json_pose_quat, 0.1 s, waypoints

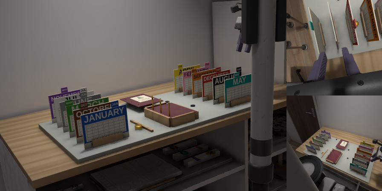R 680 -72 207, -13 36 -92, 94 35 0, 33. Base. Camera -604 544 418, 95 -16 -26, -18 -98 -8
{"arm": {"position": [0.680, -0.072, 0.207], "rotation": [0.163, -0.560, -0.804, -0.113], "gripper": 0.033}, "base": [0.000, 0.000, 0.000]}

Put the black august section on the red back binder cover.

{"arm": {"position": [0.682, -0.068, 0.189], "rotation": [0.163, -0.560, -0.804, -0.114]}}
